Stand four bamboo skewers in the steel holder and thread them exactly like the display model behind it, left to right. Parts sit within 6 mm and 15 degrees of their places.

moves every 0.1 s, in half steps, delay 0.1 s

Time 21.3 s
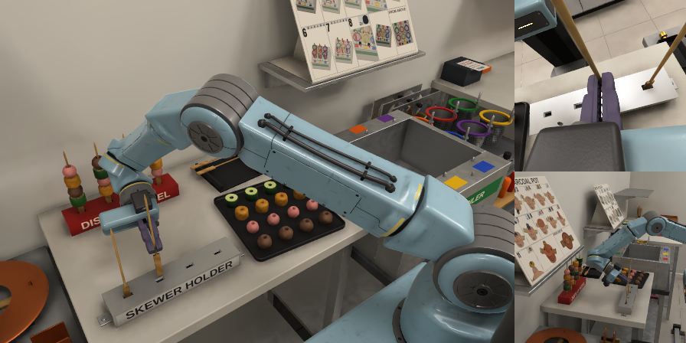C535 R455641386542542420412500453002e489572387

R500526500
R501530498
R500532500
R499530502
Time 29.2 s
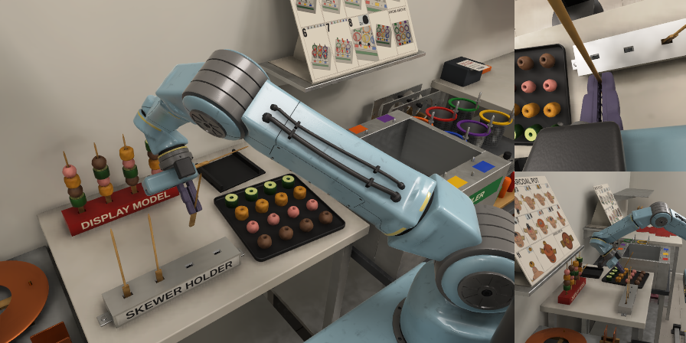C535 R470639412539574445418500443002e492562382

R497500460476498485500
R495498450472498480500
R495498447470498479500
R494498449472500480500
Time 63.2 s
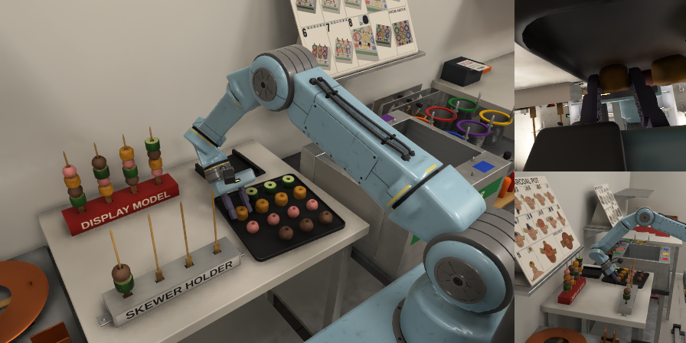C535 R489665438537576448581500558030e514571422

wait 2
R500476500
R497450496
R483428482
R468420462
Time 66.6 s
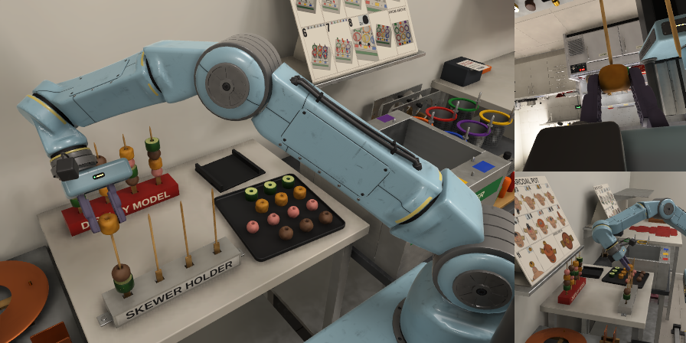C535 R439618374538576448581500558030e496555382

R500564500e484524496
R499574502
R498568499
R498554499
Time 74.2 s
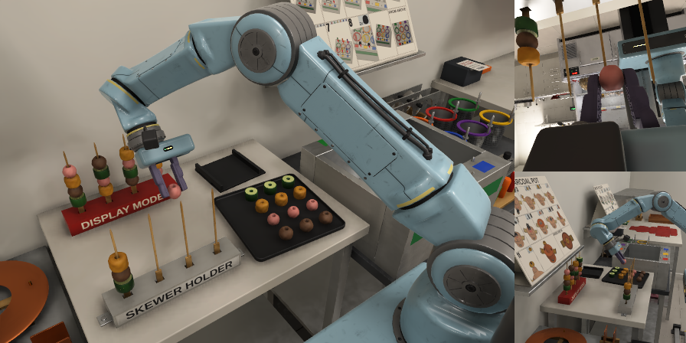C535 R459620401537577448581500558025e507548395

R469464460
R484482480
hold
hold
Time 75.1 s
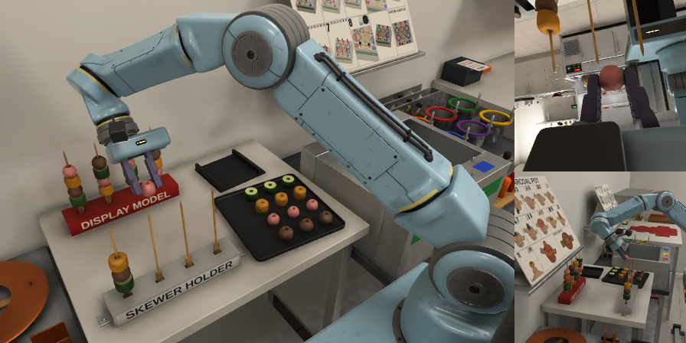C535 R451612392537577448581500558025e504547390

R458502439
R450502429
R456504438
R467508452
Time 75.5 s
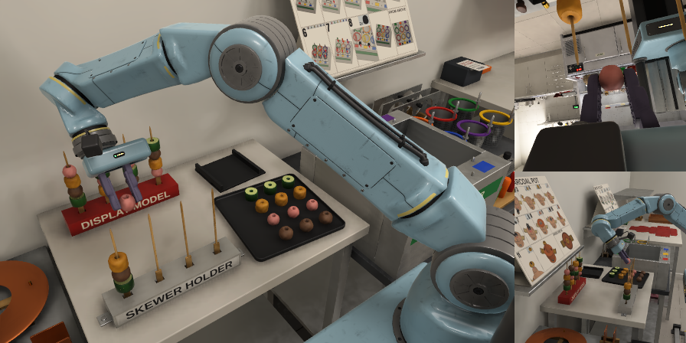C535 R444613381538576448581499558025e500550385

R484518475
R493528492
R498534499500502500500
R500540500
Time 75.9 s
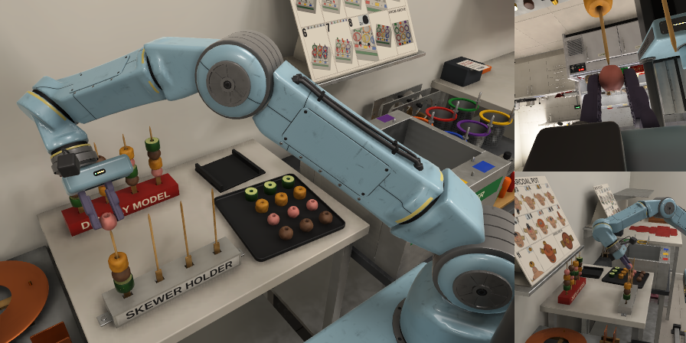C535 R439616374538576448581500558025e496554382

R500552500
R499564502
R497556501
R498536499
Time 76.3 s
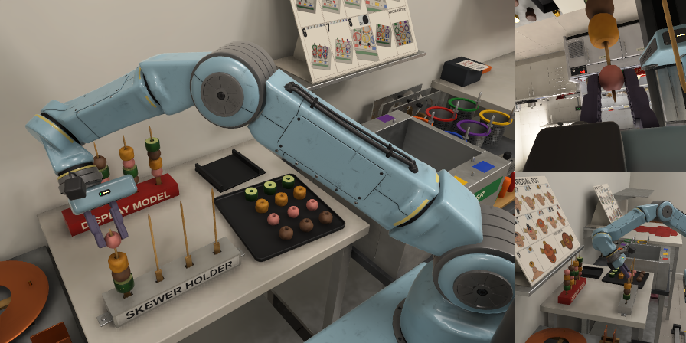C535 R439629375538576448581499558025e493559382

R500516500
hold
hold
hold
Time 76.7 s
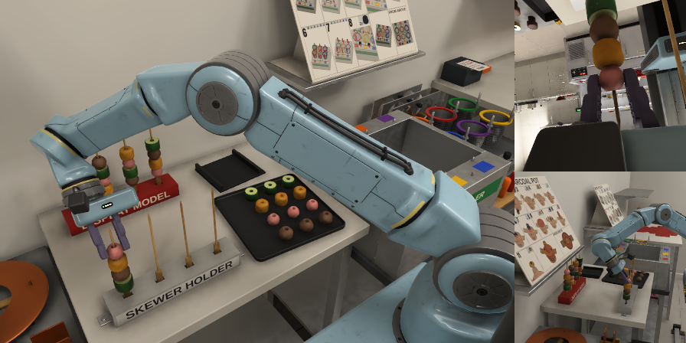C535 R439632374538577448582499558025e493560383

R500500500500500500510
hold
hold
hold
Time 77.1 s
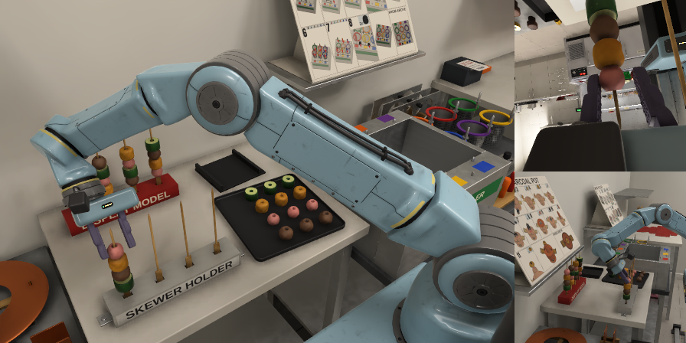C535 R439632374538577448582499558035e493560383

R499500502
R486500513
R473500529500500500504
R470502547
R477504560
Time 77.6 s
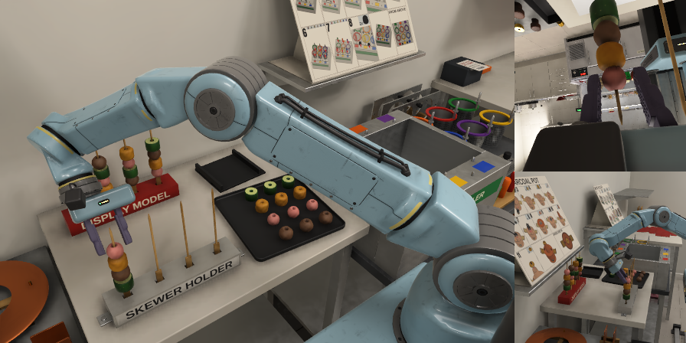C535 R436632377538577448581499558035e491565384

R502512563
R534518559
R559520559
R572524564
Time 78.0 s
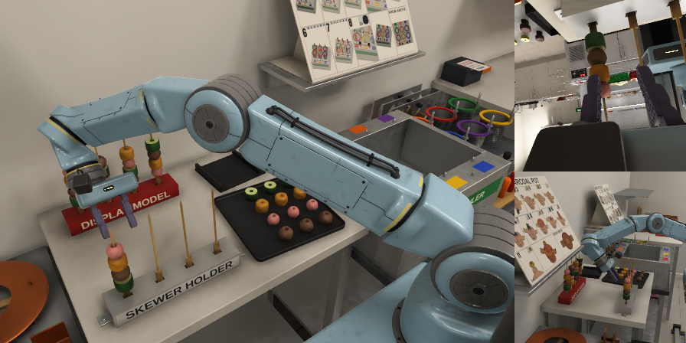C535 R438635392538577448581500558039e493569393

R576526566
R576524566
R577524564
R577526564
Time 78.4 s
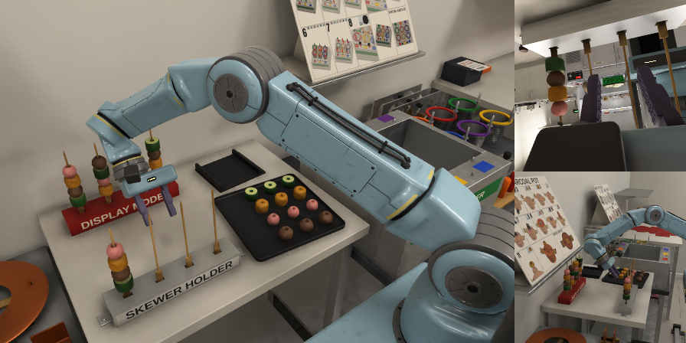C535 R452640405537577448582500558039e499564399

R577526567
R576526566500500500500
R576526566
R576526566
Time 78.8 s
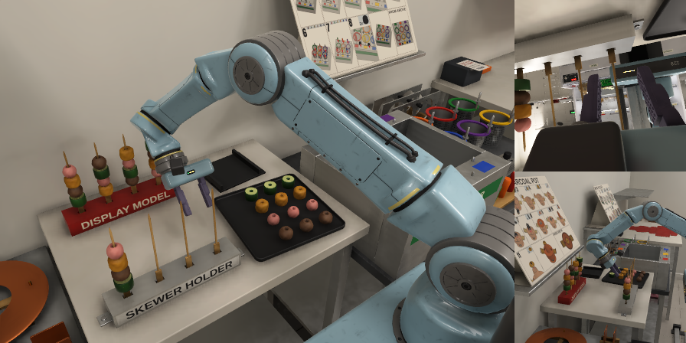C535 R471646421537576447582500558039e508561410

R576526566e529502534
R577526567e529506534
R576524566
R572524564
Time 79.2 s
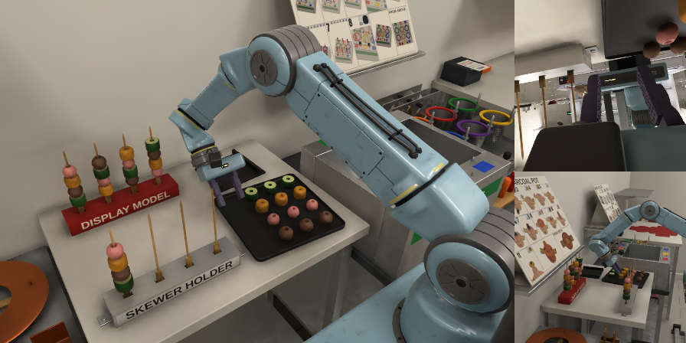C535 R485651433537577448582500558039e513561416

R558520552
R542516536
R524508520
R508502507
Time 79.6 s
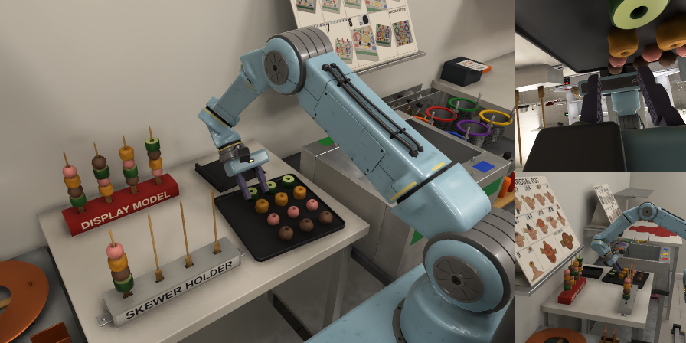C535 R499656445538576448582500558039e520564423

hold
hold
R505520496
R508538493499500502500
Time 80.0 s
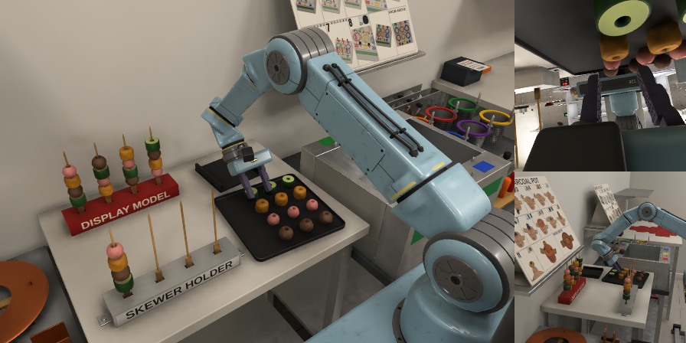C535 R500656446538577448581499558039e520565423

R510546494
R508538498
R503524499
hold
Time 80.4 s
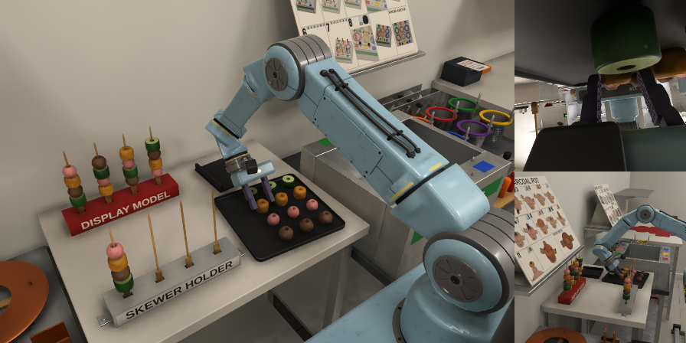C535 R501665445537576447581500558039e519569425

hold
R500498500500500500489
hold
hold
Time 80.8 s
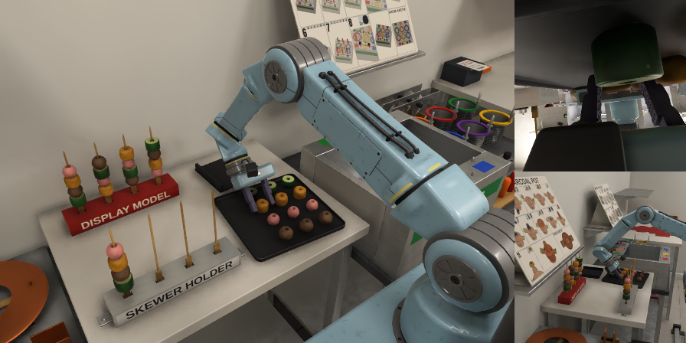C535 R501665445537576447581500558038e519569425

hold
R500500500500500500497
hold
hold
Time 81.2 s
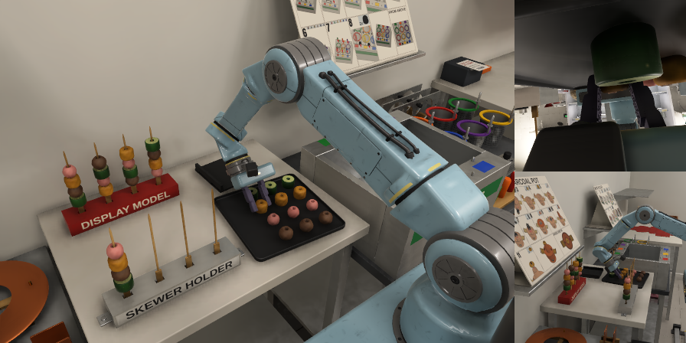C535 R501665445537576447581500558028e519569425

hold
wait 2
R500478500
R497452496
R486428483
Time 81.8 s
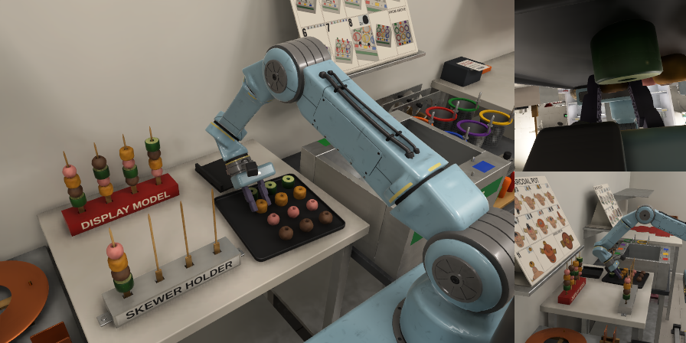C535 R501664445537576447582500558028e519568425

R471420466
R457424449
R450434441
R445438438
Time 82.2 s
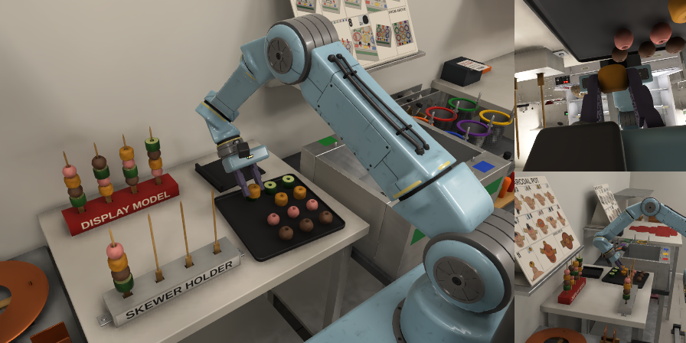C535 R496648438537577448582500558028e519556418

R443438437501500498500
R446438436
R446440436
R446438436
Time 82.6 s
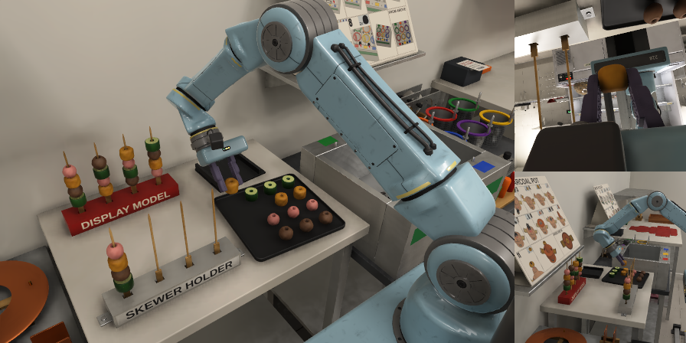C535 R484634424537577448582499558028e516548407

R445438438
R445438438
R447442439
R455452448
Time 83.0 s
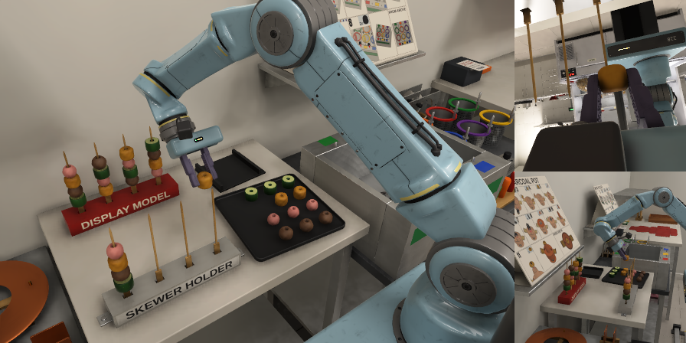C535 R472620411537577448582500558028e514543398

R468464462
R484482482
hold
R500500500
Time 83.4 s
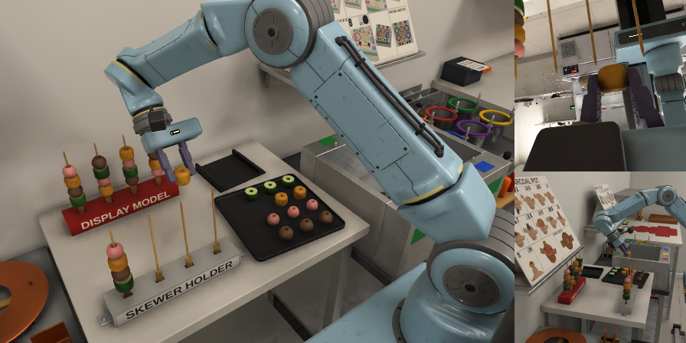C535 R464612402537577448582500558028e512541393

hold
R497500496
R487502482
R473502462
R458500439
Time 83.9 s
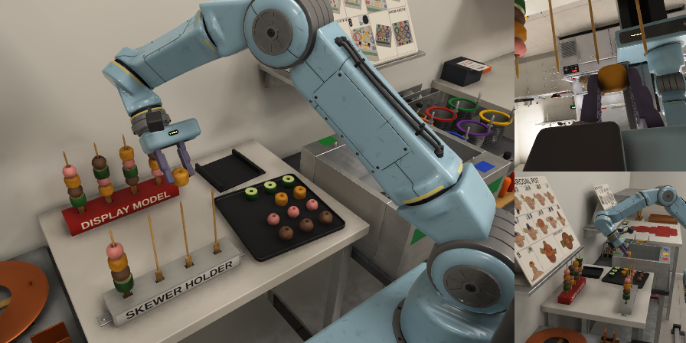C535 R462613399537577448582500558028e511542392

R452502429
R458506439
R472512460
R485522481
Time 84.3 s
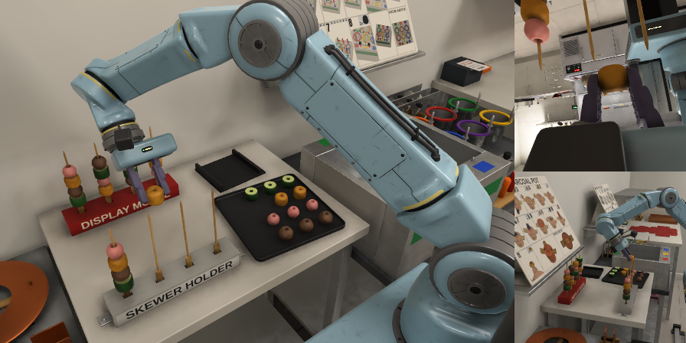C535 R453613386537577448582500558028e506544386

R495528493
R499536497
R498544499
R496556498
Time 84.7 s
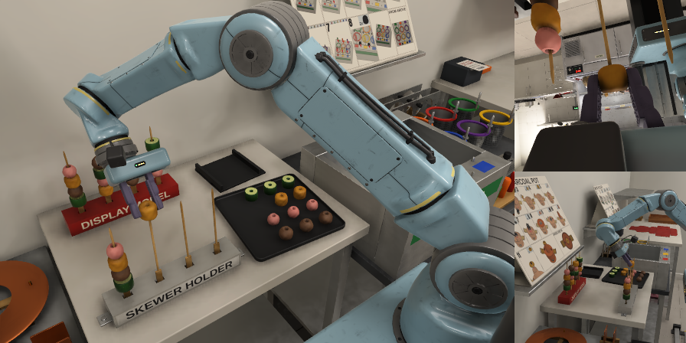C535 R452619384537577448582500558028e504546386

R495568497
R496576498
R498578499
R500580500
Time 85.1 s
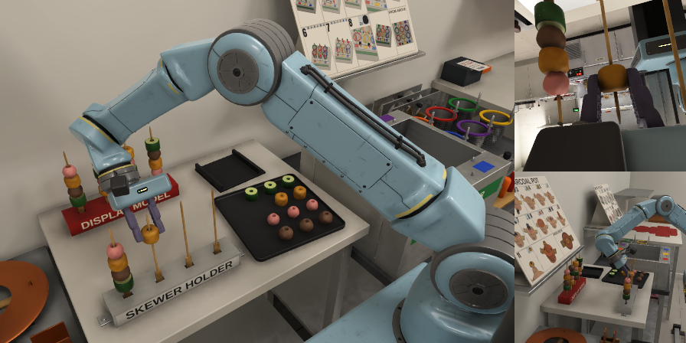C535 R451633384537577448582500558028e499553387

R500576500
R500560500
R500540500
R499516502
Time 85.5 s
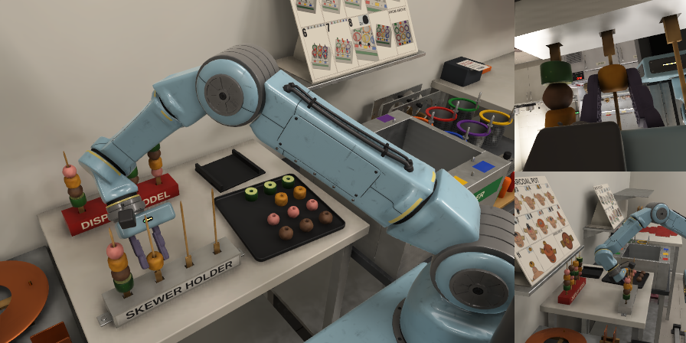C535 R451649383537576448581500558028e495561389

hold
R500500500
hold
hold
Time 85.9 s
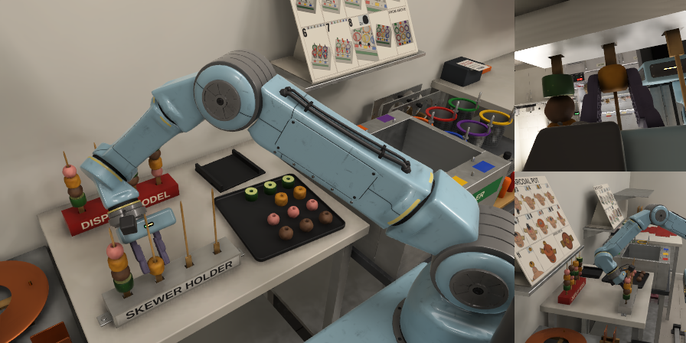C535 R451651384537577448582500558028e494562389

R500500500500500500511
hold
hold
hold
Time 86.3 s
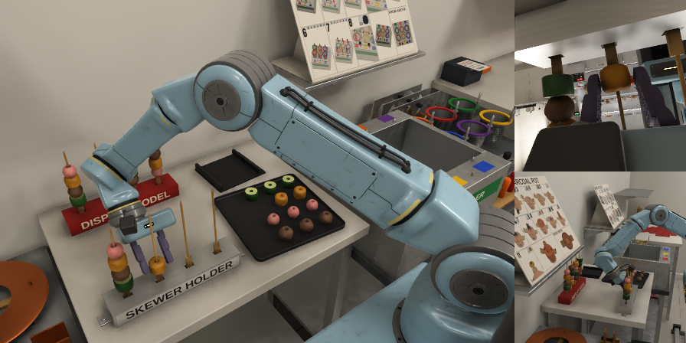C535 R451651384537577448582500558039e494562389

R498500504
R485500515
R472500530
R469500549
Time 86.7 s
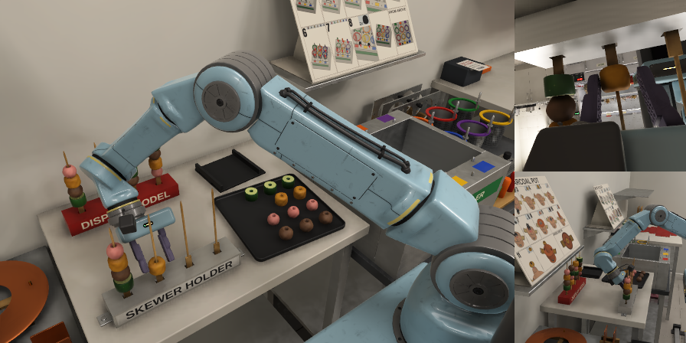C535 R450651385537577448582500558039e494564390

R479502559
R511502560
R543502555
R568500555
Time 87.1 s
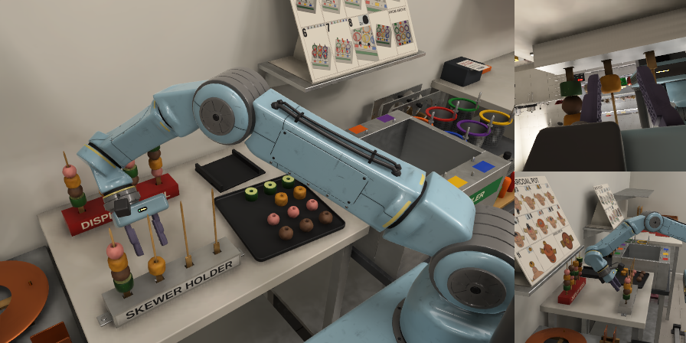C535 R448652398537577448581500558039e495569397

R582500558
R590500560
R590502560500500500496
R589504558
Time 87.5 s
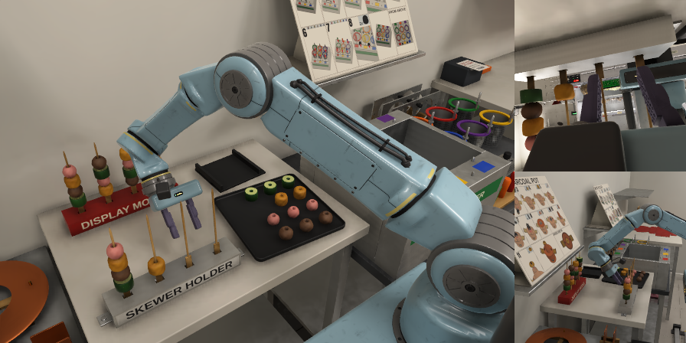C535 R466652411537577448582500558039e504561405

R592506557e538474527
R593508555
R592510552500498500500
R595512551
